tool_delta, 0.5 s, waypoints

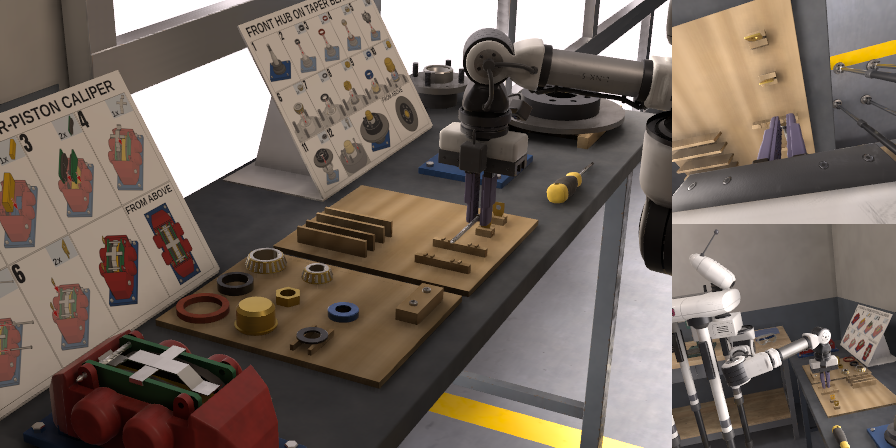R 197 594 1407, -1 100 0, 87 0 -49, 9. Base. Camera 1536, 0 40 92, 100 0 0

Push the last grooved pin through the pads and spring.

R329483472500500500491
